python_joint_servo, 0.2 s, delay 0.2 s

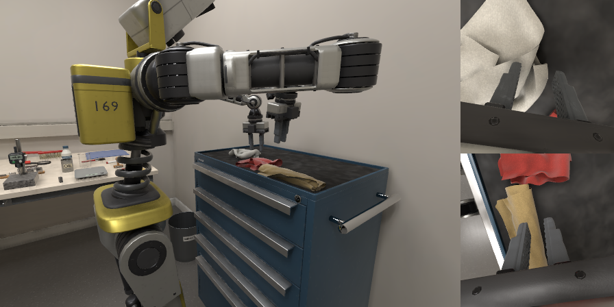R joints 94 42 -85 108 -85 85 -26, 432 -116 517, 8 18 -98, 99 4 9, 18. L joints 100 25 -112 76 -81 72 -110, 549 138 437, 10 1 -99, 36 -93 3, 40. Torso joints 484. Base. Camera -117 -626 614, 55 81 -20, 83 -56 0
right.servo_j([1.633, 0.737, -1.479, 1.893, -1.489, 1.485, -0.459])
right.gripper.move(0.018)
left.servo_j([1.746, 0.431, -1.953, 1.321, -1.415, 1.255, -1.915])
left.gripper.move(0.040)
torso.move(0.484)
base.move(0.000, 0.000, 0.000)

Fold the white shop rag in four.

left.servo_j([1.722, 0.426, -1.960, 1.316, -1.431, 1.233, -1.911])
